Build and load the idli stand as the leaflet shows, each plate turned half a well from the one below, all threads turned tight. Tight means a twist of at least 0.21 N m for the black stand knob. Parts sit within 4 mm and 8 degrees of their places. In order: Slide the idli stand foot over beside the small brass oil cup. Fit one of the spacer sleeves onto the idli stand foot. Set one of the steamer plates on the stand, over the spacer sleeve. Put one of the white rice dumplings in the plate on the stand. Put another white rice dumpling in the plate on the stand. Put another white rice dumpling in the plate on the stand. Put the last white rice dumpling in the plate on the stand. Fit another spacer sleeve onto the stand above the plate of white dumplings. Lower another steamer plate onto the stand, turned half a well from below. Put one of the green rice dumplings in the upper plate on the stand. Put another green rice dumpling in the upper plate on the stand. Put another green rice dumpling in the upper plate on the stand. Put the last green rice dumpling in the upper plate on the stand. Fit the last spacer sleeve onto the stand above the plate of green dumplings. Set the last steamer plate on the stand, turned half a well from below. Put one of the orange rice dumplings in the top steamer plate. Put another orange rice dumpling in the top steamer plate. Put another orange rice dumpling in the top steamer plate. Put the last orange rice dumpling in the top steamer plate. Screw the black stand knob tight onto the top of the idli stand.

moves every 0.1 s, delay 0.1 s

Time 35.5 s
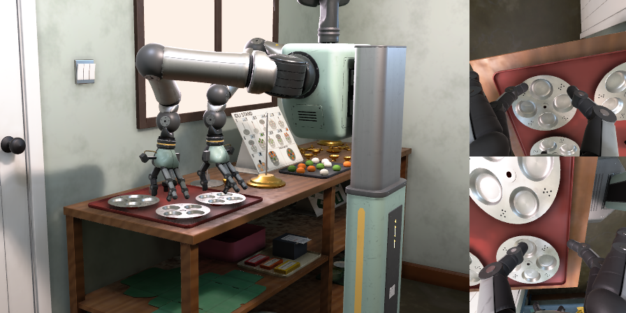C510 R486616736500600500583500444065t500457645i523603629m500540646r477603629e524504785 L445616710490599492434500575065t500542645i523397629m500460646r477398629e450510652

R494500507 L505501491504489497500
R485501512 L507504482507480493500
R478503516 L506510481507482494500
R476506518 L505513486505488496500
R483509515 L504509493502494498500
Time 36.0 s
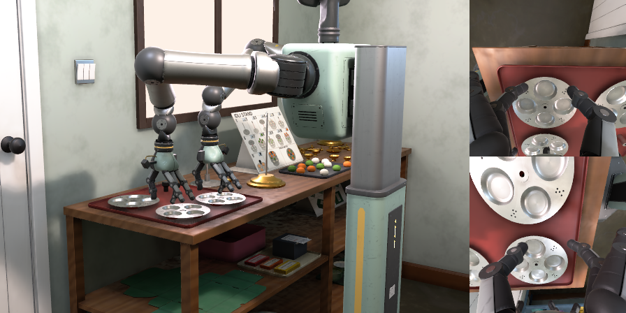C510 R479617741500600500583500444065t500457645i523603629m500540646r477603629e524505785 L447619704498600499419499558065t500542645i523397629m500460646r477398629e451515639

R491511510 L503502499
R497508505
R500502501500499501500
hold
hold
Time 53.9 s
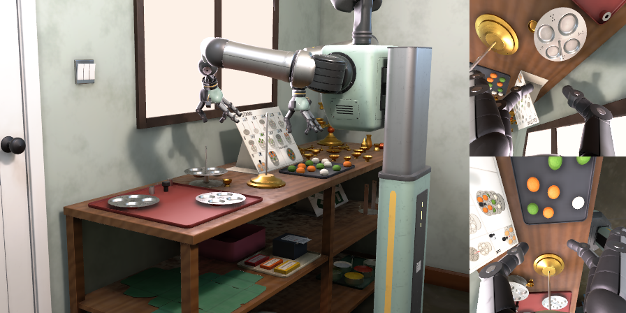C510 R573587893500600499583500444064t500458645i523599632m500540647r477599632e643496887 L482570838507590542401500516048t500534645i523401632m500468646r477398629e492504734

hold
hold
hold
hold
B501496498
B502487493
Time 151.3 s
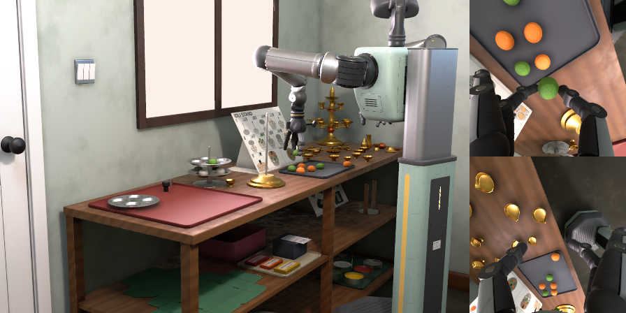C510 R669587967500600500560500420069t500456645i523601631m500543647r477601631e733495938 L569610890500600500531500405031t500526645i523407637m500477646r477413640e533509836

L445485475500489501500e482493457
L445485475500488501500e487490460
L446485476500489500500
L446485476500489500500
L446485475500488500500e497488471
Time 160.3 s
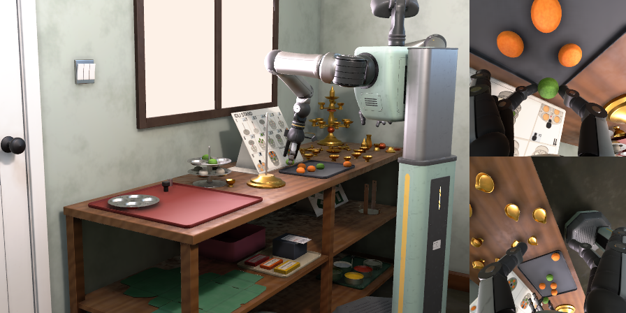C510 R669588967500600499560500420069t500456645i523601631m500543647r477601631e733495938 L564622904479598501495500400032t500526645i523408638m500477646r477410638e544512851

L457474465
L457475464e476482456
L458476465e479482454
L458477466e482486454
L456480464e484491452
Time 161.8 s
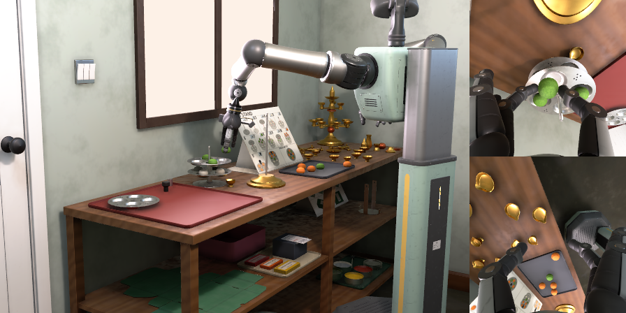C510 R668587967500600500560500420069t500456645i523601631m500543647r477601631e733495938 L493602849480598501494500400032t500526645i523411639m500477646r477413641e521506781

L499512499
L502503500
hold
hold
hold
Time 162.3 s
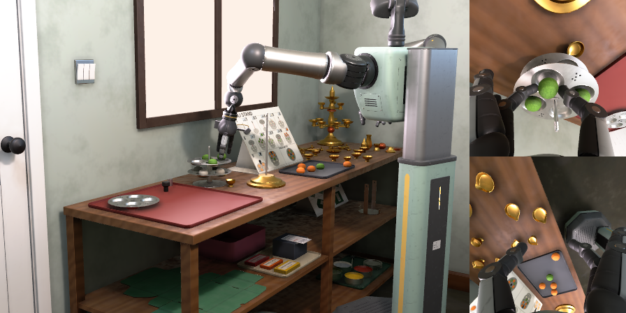C510 R669587967500600500560500420069t500456645i523601631m500543647r477601631e733495938 L490608847480598501494500400031t500526645i523411639m500477646r477413641e521508780

hold
hold
hold
L501499500
L502499501
hold
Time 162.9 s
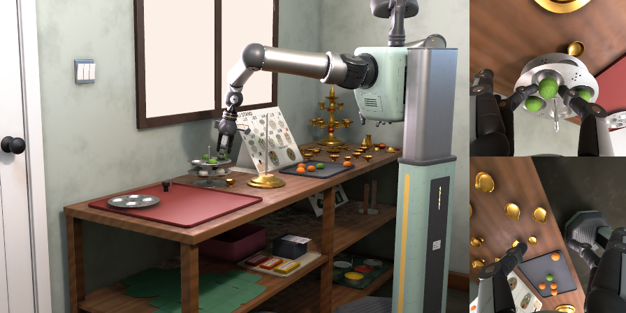C510 R669587967500600500560500420069t500456645i523601631m500543647r477601631e733495938 L490608847479598501495500400031t500526645i523411639m500477646r477413641e521508781

hold
hold
L501501499t500498499m500502499
L501502499t500499500m500501500
L501501499t500501500m500499500
hold
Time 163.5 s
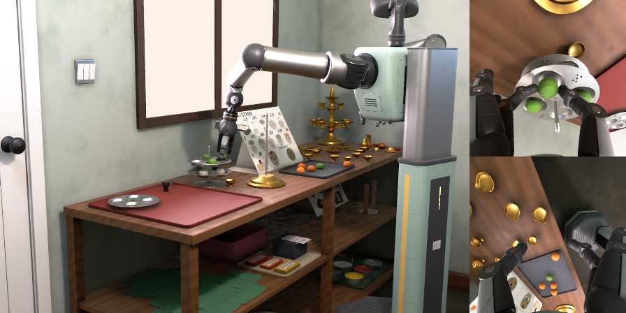C510 R669587967500600500560500420069t500456645i523601631m500543647r477601631e733495938 L491608847480598501495500400032t500526645i523411639m500476646r477413641e521508781

Lt500502500m500499500
Lt500502500m500499500
Lt500505500i500499499m500495500r500499499
Lt500506500i500493495m500494500r500492495
L501497499i500490493m500494500r500489493
L502494500i500490492r500488492
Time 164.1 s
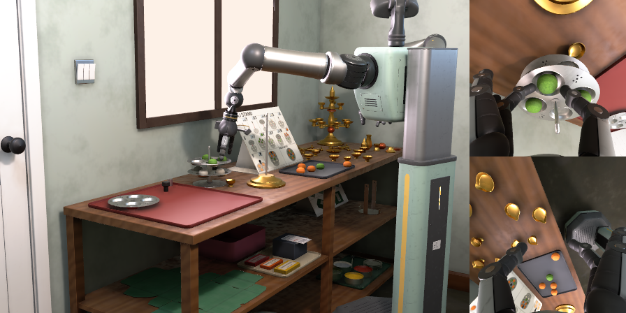C510 R669587967500600500560500420069t500456645i523601631m500543647r477601631e733495938 L491608847479598501495500400042t500531645i523409638m500472647r477412639e521508781

L505485503500501500500i500493494r500492493
L511477508500504500500r500495496
L525482520500510499500r500498498
L539493531500515498500r500496496
L545500536499517497500r500497497
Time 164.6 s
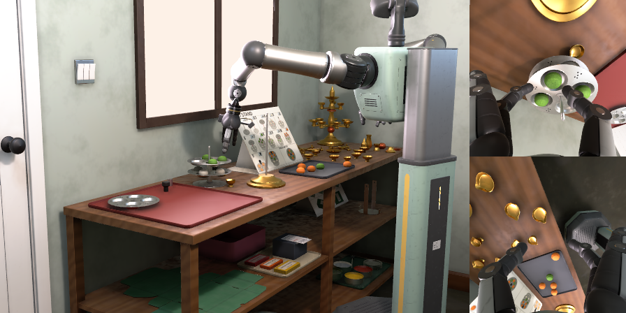C510 R669587967500600500560500420069t500456645i523601631m500543647r477601631e733495938 L498601854481598504484500401048t500533645i523402633m500468647r477400631e521505785

L548504536499518497500r500496497
L549507533499519497500r500497498e502495536
L550508531499519497500
L549509530499518498500
L550510530499518498500
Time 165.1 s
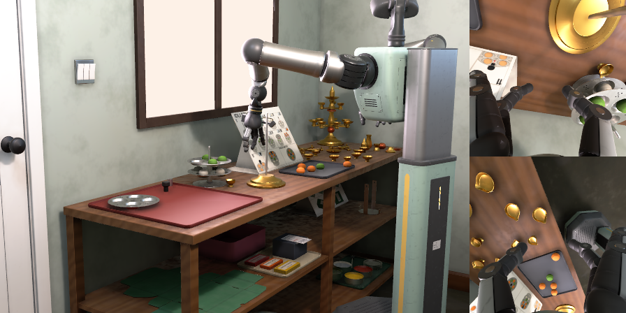C510 R669587967500600500560500420069t500456645i523601631m500543647r477601631e733495938 L524604873487599507452500412048t500534645i523402633m500468647r477398630e522503804

L549510530499519497500e509501542
L549510530499519497500r500498498e512502544
L549510529499518498500e515502545
L550510530499518498500
L550510530498519498500
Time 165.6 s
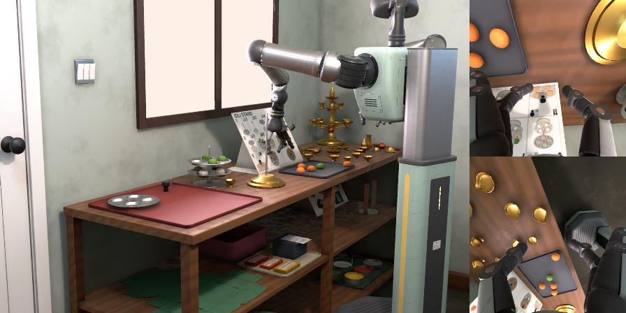C510 R669587967500600500560500420069t500456645i523601631m500543647r477601631e733495938 L548610888493600507427500432048t500534645i523402633m500468647r477399631e527504823

L549510530498519498500
L549510529498518499500
L549510530498518499500e533507545
L549510530498518499500e537506543
L548510529498518499500e538508539
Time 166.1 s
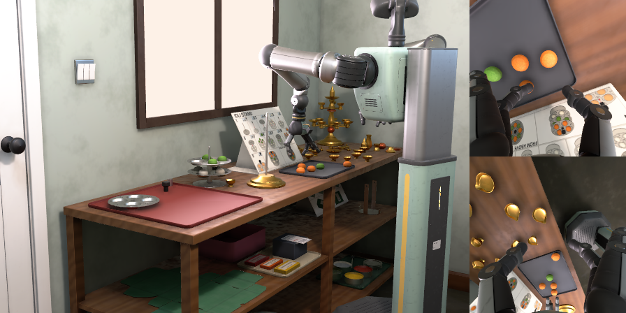C510 R669587967500600500560500420069t500456645i523601631m500543647r477601631e733495938 L576616905498600504408499461048t500534645i523402633m500468647r477399631e542508848

L548510528498518499500e542510537
L545510527499517499500e543511533
L534514519499512499500e534514524
L519515511500507500500e524512515
L507510504
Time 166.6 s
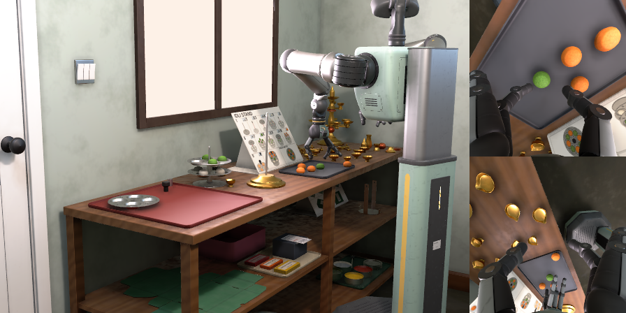C510 R669587968500600500560500420069t500456645i523601631m500543647r477601631e733494938 L600622920500600500400500491048t500534645i523402633m500468646r477399631e563513866

hold
hold
L500499498
hold
hold
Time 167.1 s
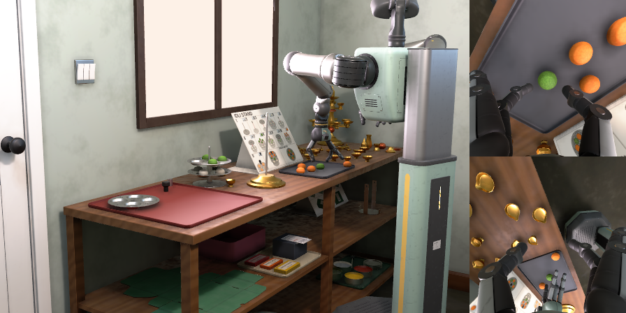C510 R669587967500600500560500420069t500456645i523601631m500543647r477601631e733495938 L601625921500600500400500493048t500534645i523402633m500468646r477399631e566515867

hold
hold
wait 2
L499499498
L498500498
hold
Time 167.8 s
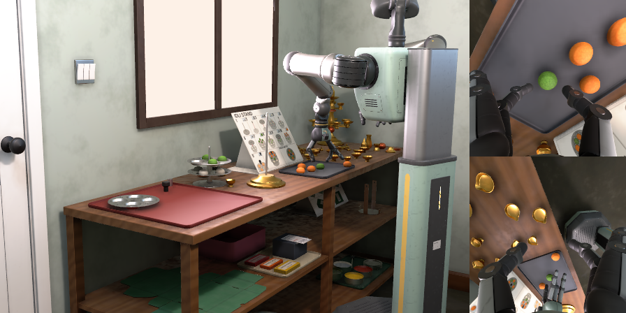C510 R669587967500600500560500420069t500456645i523601631m500543647r477601631e733495938 L601625921500600500400500493048t500534645i523402633m500468647r477399631e566515867

L500499498
hold
L500500499t500498500i500496496m500502500r500498498
L500509498t500495500m500505500
L501518498
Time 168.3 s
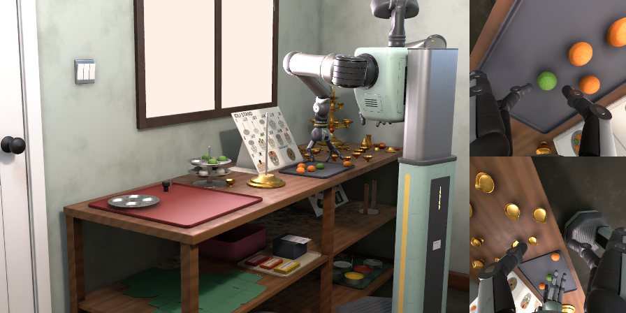C510 R669587967500600500560500420069t500456645i523601631m500543647r477601631e733495938 L601626921500600501400500493047t500533645i523402633m500469647r477399631e566515867

L501517498t500495500m500505500r500498498
L500510498t500495500m500505500
Lt500495500i500495496m500505500
Lt500499500m500501500
Lt500497499i500497497m500505499r500499499
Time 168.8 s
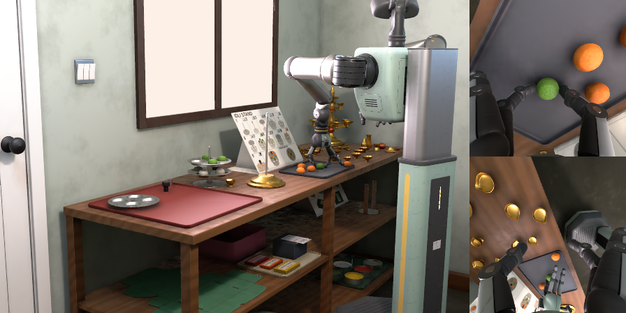C510 R669587967500600500560500420069t500456645i523601631m500543647r477601631e733495938 L601632921500600500400500493035t500527645i523401632m500474647r477400631e567520868

Lt500496499i500501501m500507498r500502501
Lt500495499i500504503m500508498r500503503
Li500504503r500503503
L500498499t500495499r500502501
L499494498i500505504
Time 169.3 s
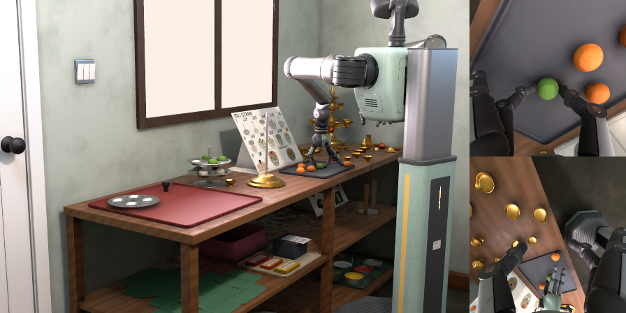C510 R669587967500600500560500420069t500456645i523601631m500543647r477601631e733495938 L602632921500600500400500493033t500526645i523404635m500476646r477404635e567520868

L497482497500501500500i500505504r500501500
L491471493500502500500
L477465485500506500500i500500499
L464465476500511499500e468469475
L457467472500513499500e467468470
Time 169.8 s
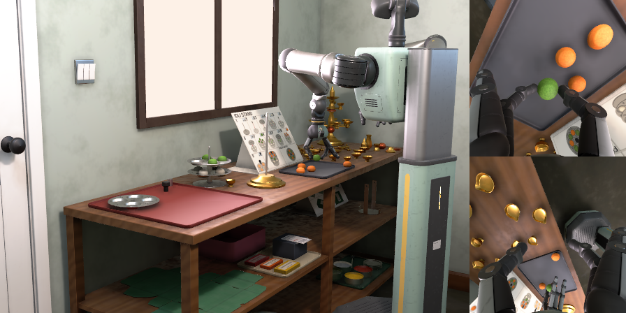C510 R669587967500600499560500420069t500456645i523601631m500543647r477601631e733495938 L595619917500600501400500499032t500526645i523409639m500476646r477411640e561512864

L454468470500514500500
L454469470500514500500
L455470471500514500500
L454470470499514500500
L454470470499513500500e482476461
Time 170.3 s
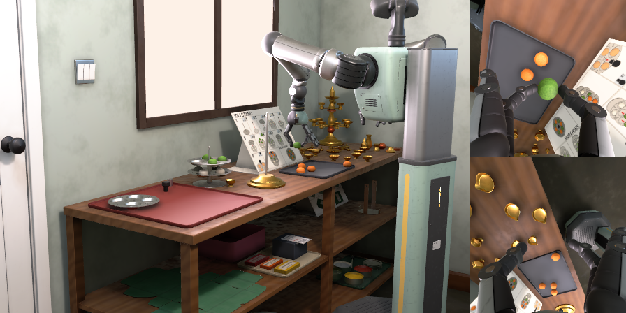C510 R669587967500600500560500420069t500456645i523601631m500543647r477601631e733495938 L570603901500600501403500526031t500526645i523411640m500477646r477411640e542496844

L454469470500513500500e485476460
L455469471500513500500e486482459
L455469471500513501500e484493458
L454470470500514501500
L451472472500514500500
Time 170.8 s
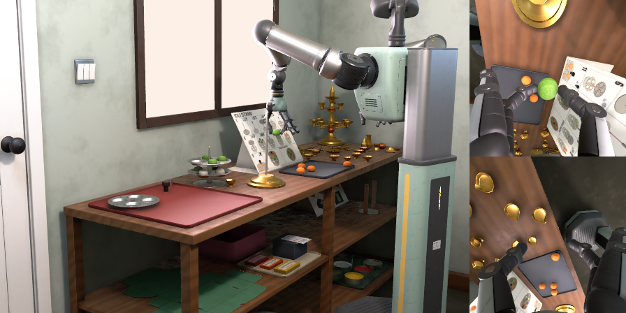C510 R669587967500600500560500420069t500456645i523601631m500543647r477601631e733495938 L546586886500600501413500549031t500525645i523411640m500477646r477411640e533486820

L449474476499514500500
L446479482499513500500
L443485488500513501500
L441492495500514501500e502498505
L439496499500514501500
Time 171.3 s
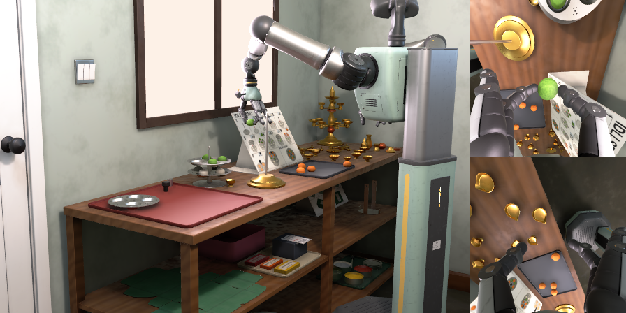C510 R669587967500600500560500420069t500456645i523601631m500543647r477601631e733495938 L516576876501600500428501569031t500525645i523411640m500477646r477411640e530483805

L440501498500514501500e500510520
L441506493501514501500e497517519
L447513481501514501500e493521510
L453519470500514501500e490525499
L463525460500514501500e488525486
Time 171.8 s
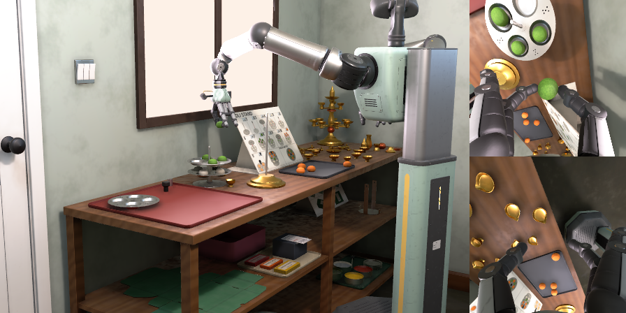C510 R669587967500600500560500420069t500456645i523601631m500543647r477601631e733495938 L485579871501600500448501585031t500525645i523411640m500477646r477411640e529488812

L470529454500514501500e487526477
L475530453501513501500e488524474
L477530453501513501500e490523476
L479531457500513501500e493523480
L482531463500511501500e494525487
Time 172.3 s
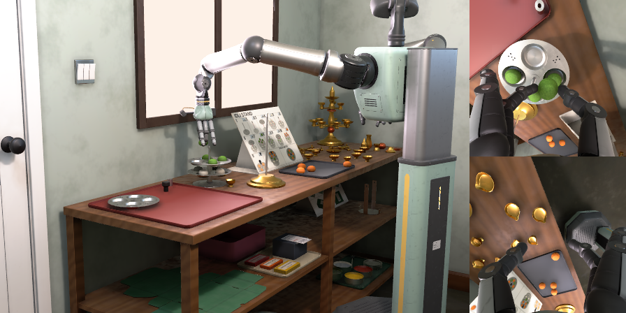C510 R668587967500600500560500420069t500456645i523601631m500543647r477601631e733495938 L468597845501600500473500596031t500525645i523411640m500477646r477411640e522504797

L489529477500507500500e496523495
L496525490e497520500
L500513498
L502503500
L502498500500500501500
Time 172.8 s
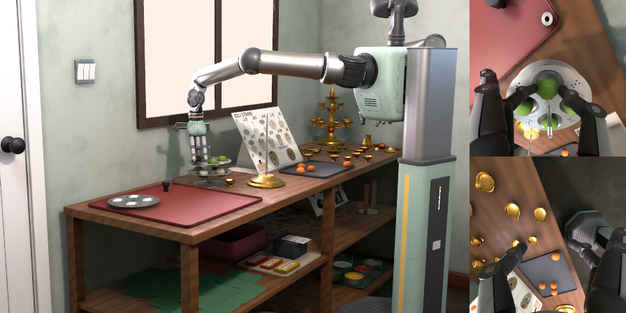C510 R668587967500600500560500420069t500456645i523601631m500543647r477601631e733495938 L465608838501600500479500598031t500525645i523411640m500477646r477411640e520511795

L502498500
hold
hold
hold
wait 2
L503499500
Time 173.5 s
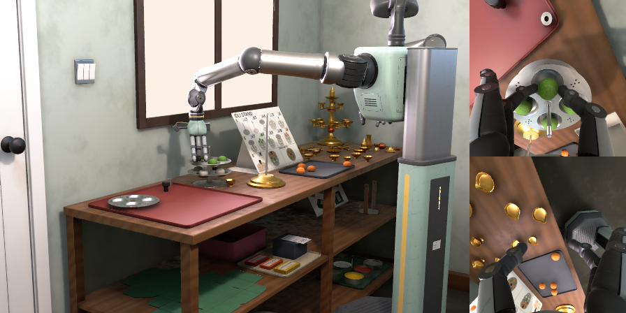C510 R668587967500600500560500420069t500456645i523601631m500543647r477601631e733495938 L465608839500600500479500598031t500525645i523411640m500477646r477411640e520511795

hold
hold
hold
L500500498t500497499i500497498m500503499r500497498
L500502498t500499500i500499500m500501500r500499500
L500502498t500501500m500499500
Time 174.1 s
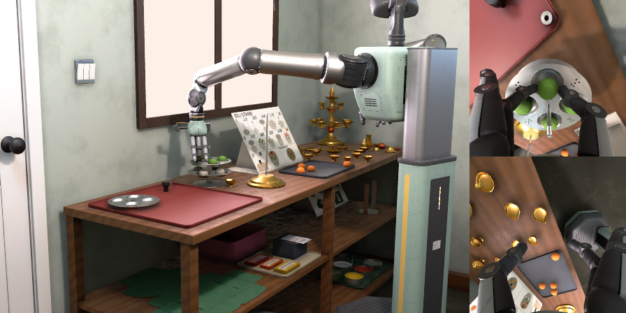C510 R668587967500600500560500420069t500456645i523601631m500543647r477601631e733495938 L465608839500600500479500598031t500525645i523411640m500477646r477411640e520511794

hold
Lt500502500i500501500m500499500r500501501
Lt500502500i500502501m500499500r500500501
Lt500503500i500503502m500498500
hold
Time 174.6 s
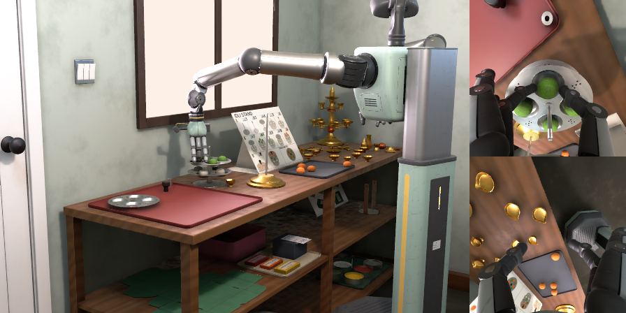C510 R668587967500600500560500420069t500456645i523601631m500543647r477601631e733495938 L465609838500600500479500598036t500528645i523413641m500475647r477411640e520512794

L501497499i500494496m500498500r500493495
L501493500i500490493r500493495
L502483503500501500500i500489492
L504474510500503501500i500490492r500494496
L507473526500509504500i500493494r500493494
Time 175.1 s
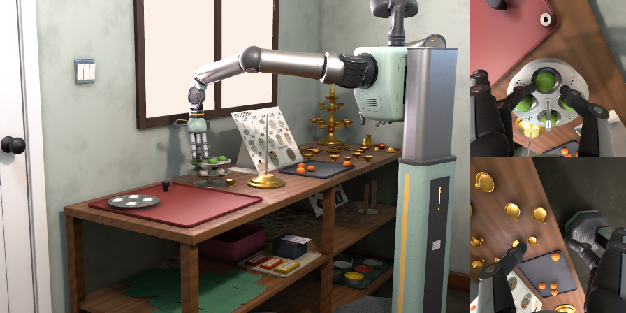C510 R668587967500600500560500420069t500456645i523601631m500543647r477601631e733495938 L466602840500600500481500598039t500530645i523403634m500473647r477405636e521509795

L511477543499514506500
L513482553499516506500i500497498
L513486556500517506500r500496496
L512492553501516506500
L511495551501516506500
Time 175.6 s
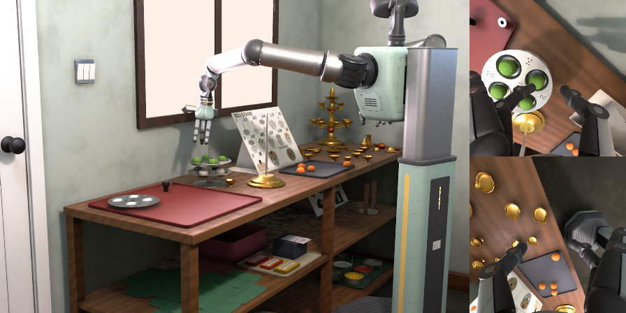C510 R669587967500600500560500420069t500456645i523601631m500543647r477601631e733495938 L470594865490600501507500600040t500530645i523398630m500473647r477403634e523504807

L509497541501513505500i500498498
L507499528501509504500
L504499514501505502500r500496497
L502499503
hold
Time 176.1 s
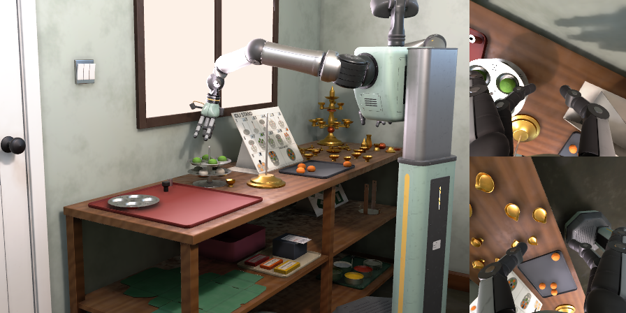C510 R669587967500600500560500420069t500456645i523601631m500543647r477601631e733495938 L474593881484599504525500597040t500530645i523399631m500473647r477402634e526503819

Lr500496496
hold
Lr500496497
Lr500498498 B500502501
Lr500496496 B498510506
Lr500498498 B496521512
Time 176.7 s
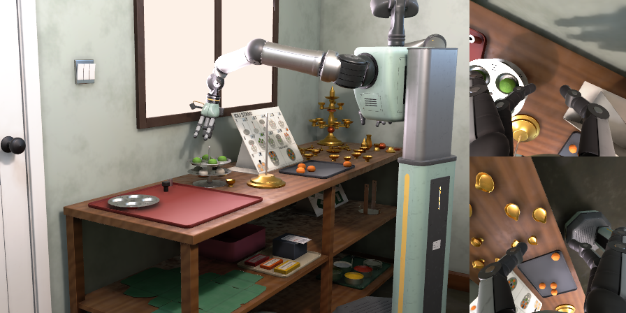C510 R668587967500600500560500420069t500456645i523601631m500543647r477601631e733495938 L473593881484599504525500597040t500530645i523399631m500473647r477399631e526503818

B494532518
B491542525
B489550530
B488557533
B487561535
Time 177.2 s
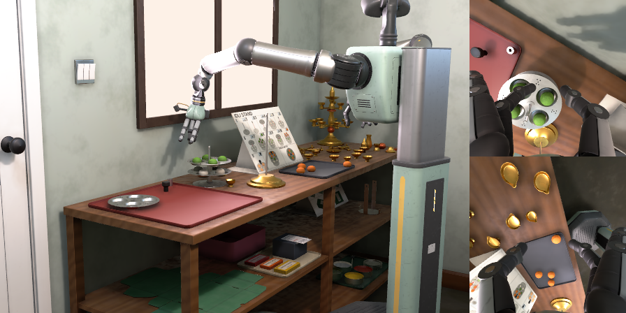C510 R644587953500600499566500425069t500456645i523601631m500543647r477601631e710494928 L456594852484599503517500599040t500530645i523399631m500473647r477397629e513503793

B486564538
B486566539
B486564538
B486562537
B487557534
